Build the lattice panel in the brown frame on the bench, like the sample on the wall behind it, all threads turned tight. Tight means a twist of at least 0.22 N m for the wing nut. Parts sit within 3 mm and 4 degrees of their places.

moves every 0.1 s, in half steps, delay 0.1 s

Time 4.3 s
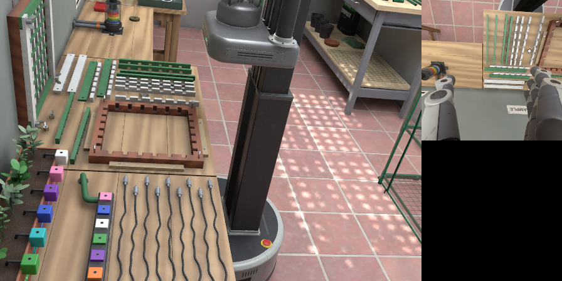C532 R445603696500600500510500401152t500408676i530590678m500590678r470590678e524498649

hold
B495500500
B484500500
B469500500
B456500499
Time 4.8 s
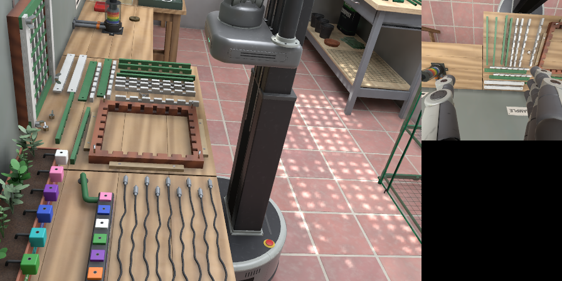C532 R449603697501600500510500401152t500408676i530590678m500590678r470590678e527498649

B448500499
B446500499
B450500500
B459500500
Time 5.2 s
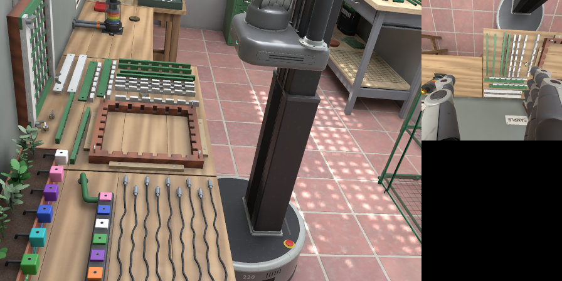C532 R473603699500600500510500401152t500408676i530590678m500590678r470590678e549498651

B471500500
B487500500
hold
hold
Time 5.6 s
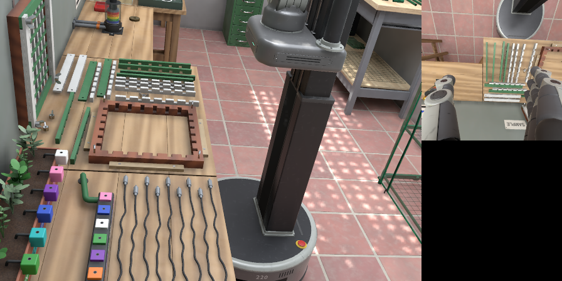C532 R484603700500600500510500401152t500408676i530590678m500590678r470590678e562498652

hold
hold
hold
hold
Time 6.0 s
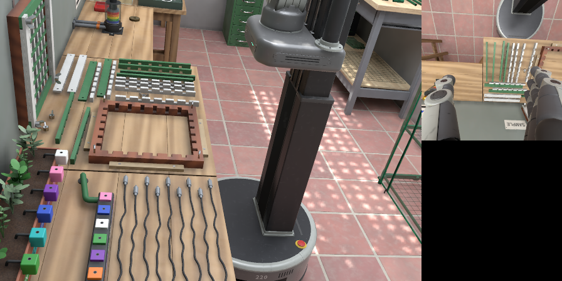C532 R483603700500600500510500401152t500408676i530590678m500590678r470590678e562498653

hold
hold
Ri500502499r500502499
Ri500509496r500509496
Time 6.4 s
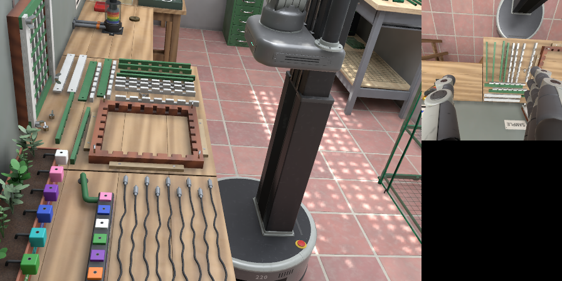C532 R483603700500600500510500401152t500408676i530590678m500590678r470590678e562498653

Ri500517491r500517491
Ri500523488r500523488
Ri500520488r500520488
Ri500516489r500516489
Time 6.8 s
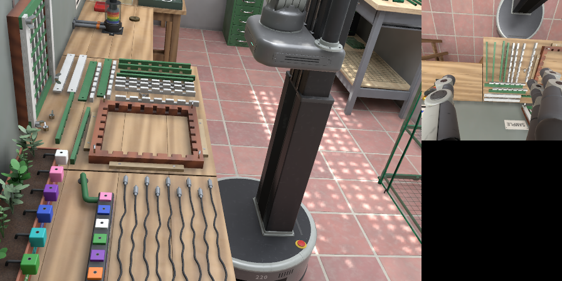C532 R483603700500600500510500401152t500407676i530611668m500590678r470611668e562498653

Ri500506495r500506495
Ri500505496r500505496
Ri500506495r500506495
R499500496t500507500m500494500
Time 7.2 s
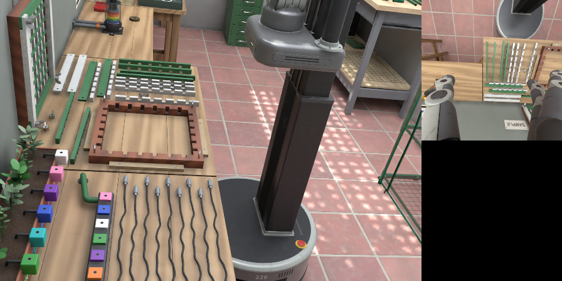C532 R483603700500600500510500401152t500407676i530621661m500590678r470621661e562498653

R498500490t500512500m500488500
R496502478t500511500m500489500
R494504464t500510499m500490499
R492518452t500508499m500490499
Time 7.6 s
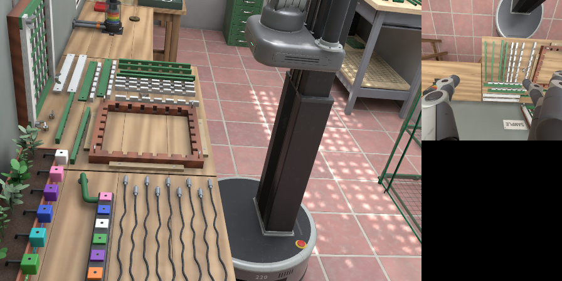C532 R482603697500600500510500401136t500419676i530623659m500578679r470623659e562498651

R491546448t500507500m500489500
R491572448t500506500m500488500
R491588448500502500500t500507500m500488500
R491596448t500507500m500488500
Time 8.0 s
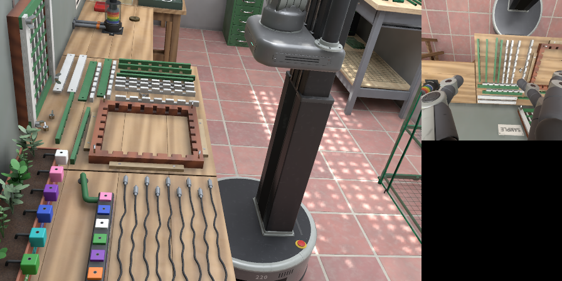C532 R480615685500600500510500400115t500427676i530623659m500565678r470623659e560498650

R490598446501500502500t500508500m500488500
R490598446t500508499m500488500
R491596448t500509500m500488496
R490598446t500509500m500488491e444532539
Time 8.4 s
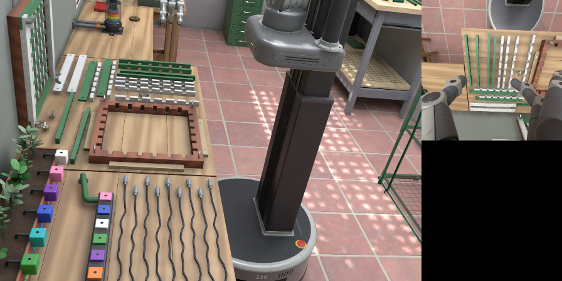C532 R478637673500600501509501400092t500435676i530623658m500550678r470623658e552502658

R490598446501500502500t500510500m500487484e436536533
R490596446t500510500m500488486e427538522
R490596446t500510500m500490491e420542509
R491598448t500511494m500490497e414548499
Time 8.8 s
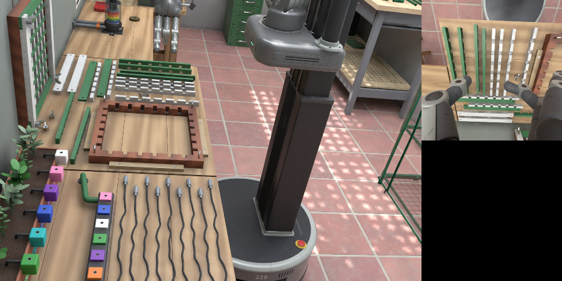C532 R476659661500600501509501400065t500446676i530623658m500533662r470623658e537510665

R490598446t500512489m500490499e409552486
R491596448503502501500t500512485m500487500e408554473
R491594450t500513486m500495500e408556463
R492586456t500510491m500495500e418554454
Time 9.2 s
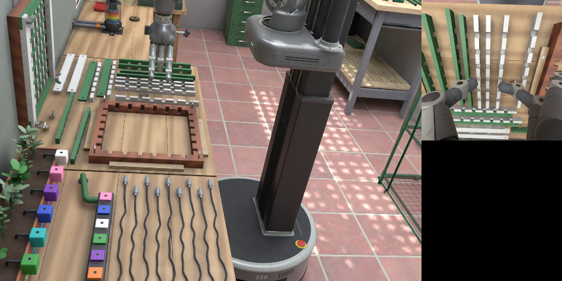C532 R474682649500600502508502400037t500461664i530623658m500521660r470623658e517522663

R495562470t500507496m500497500e442540460
R495536482t500505499e466524472
R498514494t500505501e486510486
R499504498t500508501e498502494
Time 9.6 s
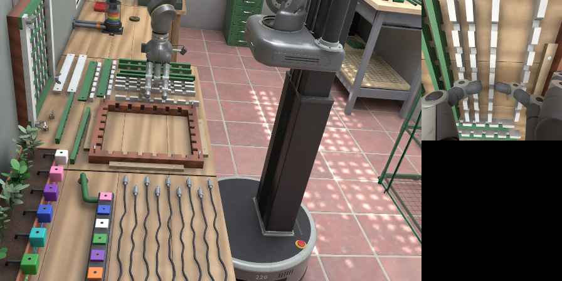C532 R472694643500600502508502400024t500470657i530623658m500518660r470623658e503531655

Re502498499
Rt500506500
Rt500505500
Rt500500499m500499499
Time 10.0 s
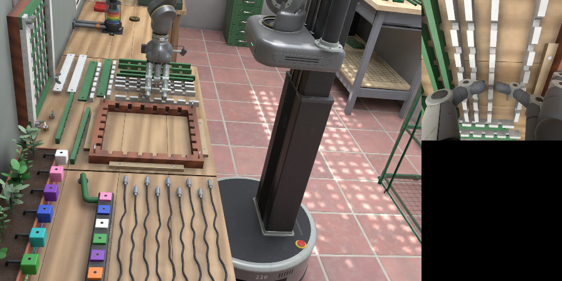C532 R472694643500600502508502400017t500477658i530623658m500517660r470623658e502532654

Rt500503498i500499500m500493497r500499500
Rt500500499i500502498m500499499r500502498
Rt500504499i500500499m500496498r500500499
Rt500502501i500505496m500504502r500505496
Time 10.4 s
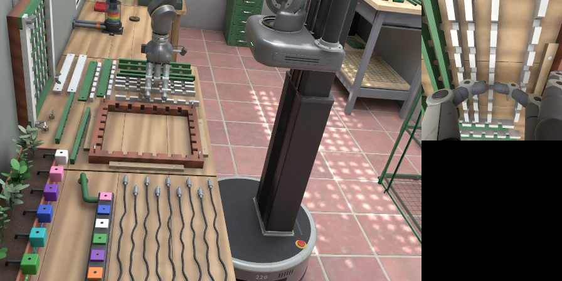C532 R472694643500600502508502400012t500479657i530621661m500514659r470621661e503532654

hold
Ri500503497r500503497
R500502500i500504496r500504496
R500506500
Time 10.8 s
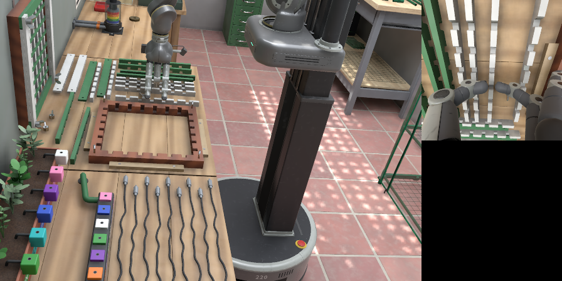C532 R472694643500600502508502400013t500481658i530621660m500517660r470621660e503532654

R500514500
R500522500
R499524498
R499520498
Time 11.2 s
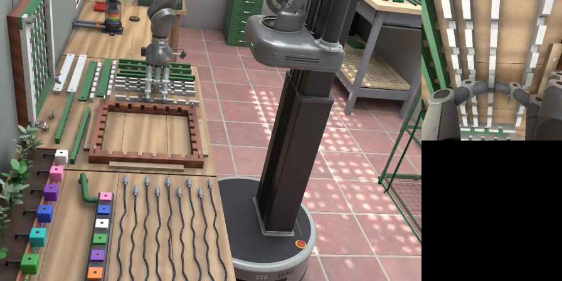C532 R472698643500600502508502400013t500481658i530621660m500517660r470621660e500534654

R500512500
hold
hold
Rt500503500i500504497m500497500r500504497
R500500500t500505500m500494500
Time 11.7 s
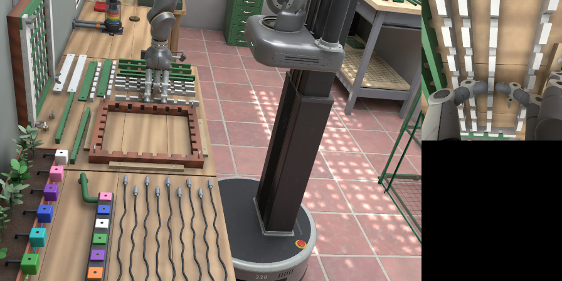C532 R472700643500600502508502400013t500481658i530621660m500517660r470621660e498536652

Rt500505500
Rt500504500m500494500
Rt500499500m500498499
Rt500501498i500498501m500496497r500497502
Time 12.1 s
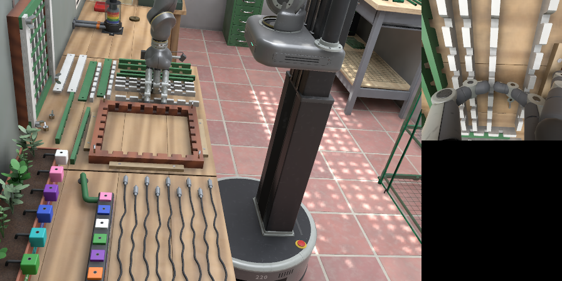C532 R472700643500600502508502400005t500484658i530623659m500513661r470624658e498536652

Ri500494505m500496497r500493506
R500494500t500503498i500492506m500496498r500493506
R500488500i500492506r500492506
R500488500i500492506r500492506
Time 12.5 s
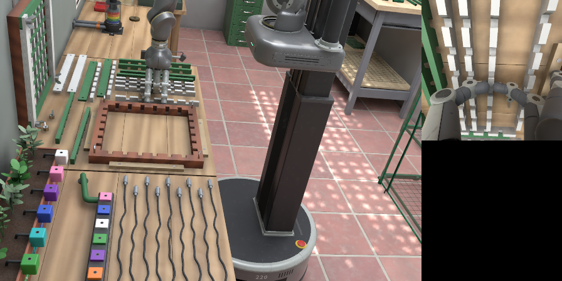C532 R472700643500600502508502400005t500484658i530618662m500512660r470619662e499536652

Ri500492505r500493505
Ri500492505r500493504
hold
Rr500496502
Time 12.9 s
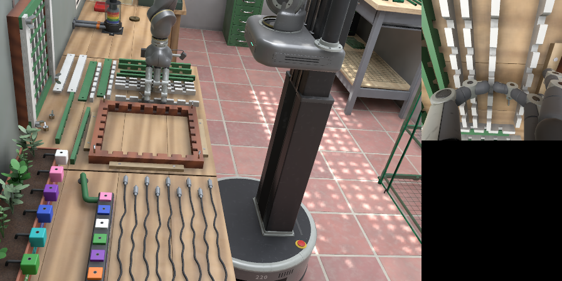C532 R472698643500600502508502400005t500484658i530608669m500512660r470610668e500535653

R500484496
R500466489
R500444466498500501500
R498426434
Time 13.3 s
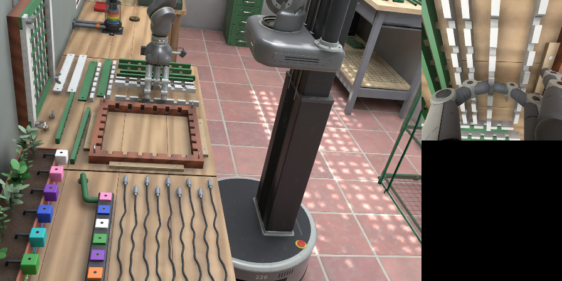C532 R472694642500600502508502400005t500484658i530606670m500512660r470606670e502532653

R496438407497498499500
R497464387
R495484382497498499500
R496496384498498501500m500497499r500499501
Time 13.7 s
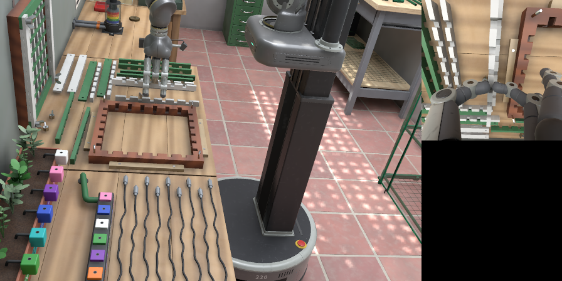C532 R472682623500600500509501400001t500485657i530606670m500510659r470606670e507523645

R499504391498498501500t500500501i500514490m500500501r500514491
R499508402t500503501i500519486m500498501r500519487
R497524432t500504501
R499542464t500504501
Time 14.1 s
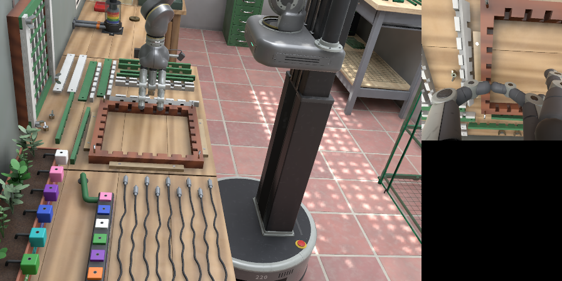C532 R471682598499600500510500401000t500486657i530616663m500509660r470617663e503525630

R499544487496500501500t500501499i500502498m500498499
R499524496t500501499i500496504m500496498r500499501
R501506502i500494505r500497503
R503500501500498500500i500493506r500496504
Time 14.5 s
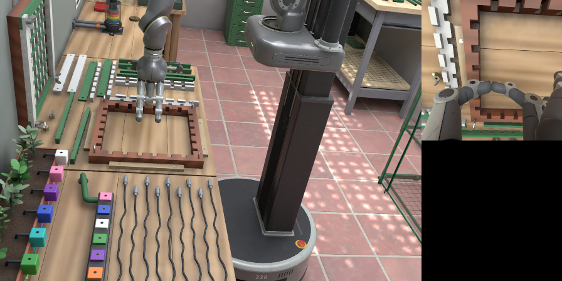C532 R471690593499600499510499401000t500488658i530624658m500508660r470623659e498530624

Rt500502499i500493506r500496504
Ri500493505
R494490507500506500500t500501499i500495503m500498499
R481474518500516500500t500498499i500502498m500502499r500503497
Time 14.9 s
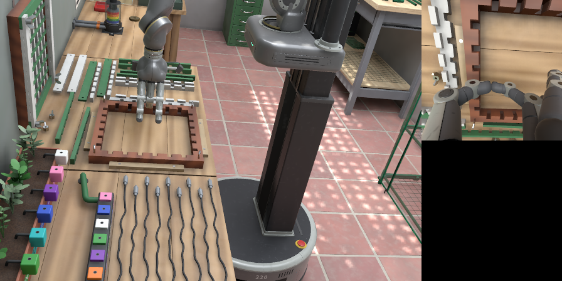C532 R471690594499600499511499401000t500488658i530616665m500508660r470618663e498530624

R459460539500530500500t500494500i500510492m500508500r500506495
R436454563500550500500t500493500i500511491m500509500r500507494
R418464577497564499500
R411482586497568499500i500504497
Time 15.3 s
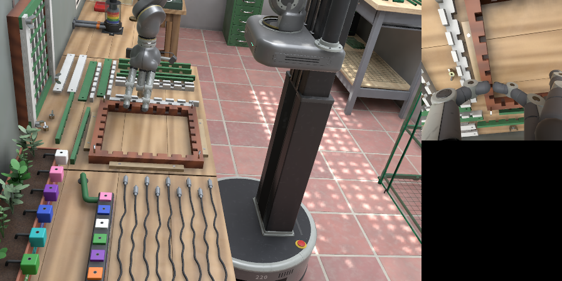C532 R462682602498600499487499401006t500484658i530620660m500514660r470622659e501527633

R410498588500570500500
R407502587500572500500
R409500587498572501500
R410500588499572503500
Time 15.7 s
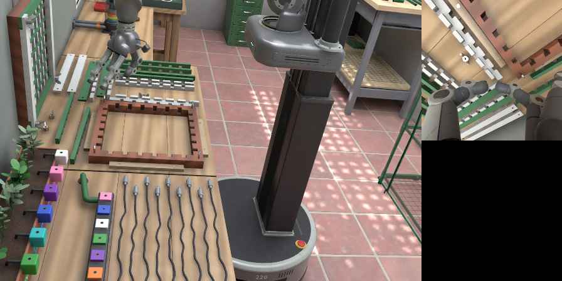C532 R442680621499600499437498423013t500481658i530625657m500517660r470625657e499532642

R410510588501570502500
R412524583501568502500
R424540570501558502500
R445556551501542502500
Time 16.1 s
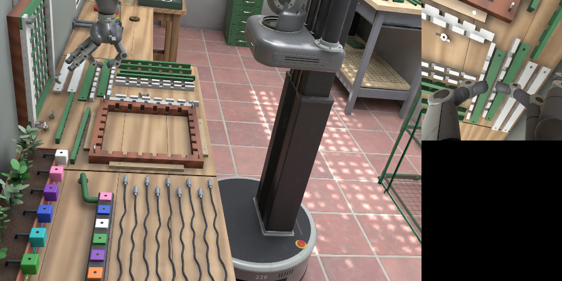C532 R422682641498600499405498468013t500481658i530625657m500517660r470625657e492543647

R467554530501526504500
R487540511
R498522501501500502500
hold
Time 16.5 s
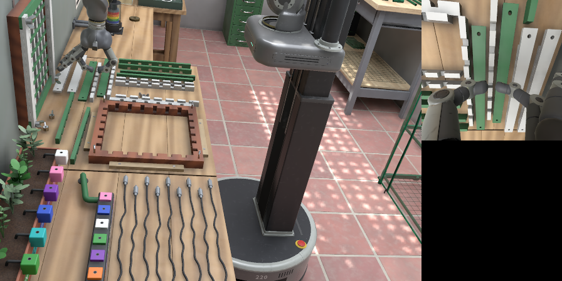C532 R413693649497600500401497490013t500481658i530625657m500517660r470625657e486555648

hold
R502500499
hold
R500502500
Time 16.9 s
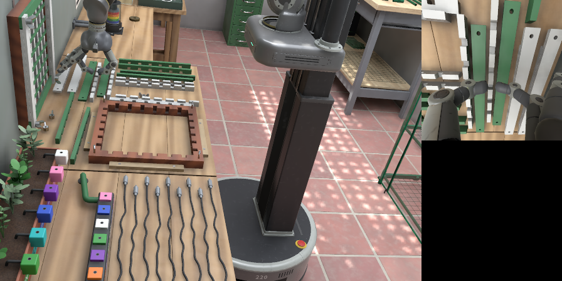C532 R413694649497600500401497490013t500481658i530625657m500517660r470625657e486556648

R500508500
R500516500
R500524500
R500524500
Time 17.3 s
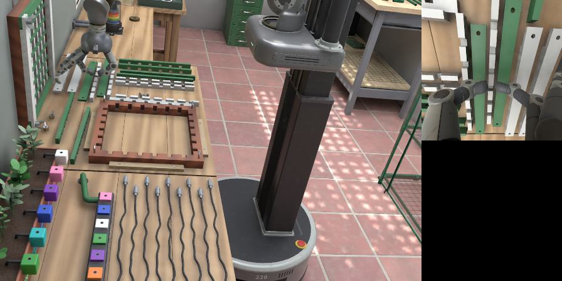C532 R413696649497600500401497489013t500481658i530625657m500517660r470625657e485557648

R500518500
R500510500
hold
hold
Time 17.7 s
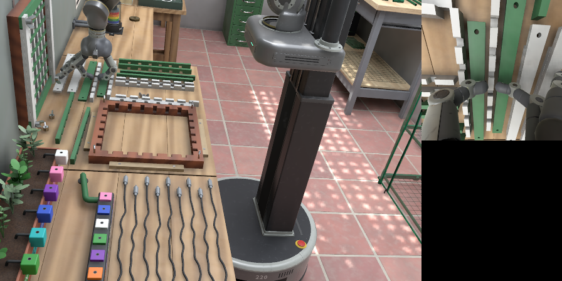C532 R413700649497600500401497489013t500481658i530625657m500517660r470625657e484560648

Rt500505500m500496500
Rt500506500m500495500
Rm500495500
Rt500504500m500495500
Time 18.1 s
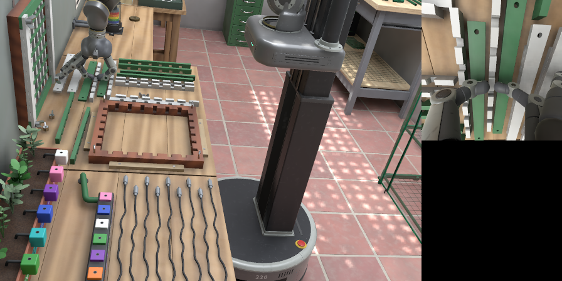C532 R413700648497600500401497489006t500485658i530625657m500514660r470625657e484560648

Rt500500499m500497498r500499501
Rt500501498i500496503m500496497r500494505
R500500500i500493506r500493506
R501494502t500503499i500493506m500496499r500493506
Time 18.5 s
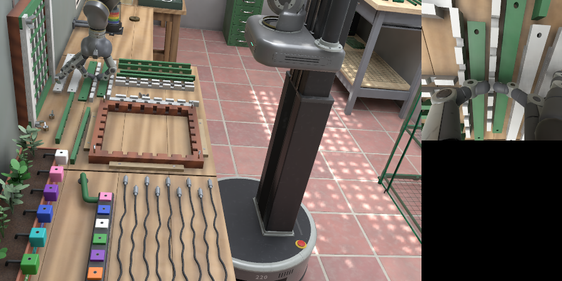C532 R413700648497600500401497489005t500484658i530622659m500513660r470622660e484560648

R500486500i500492506m500496499r500492506
R500488500r500492506
hold
Ri500494504m500496498r500495503
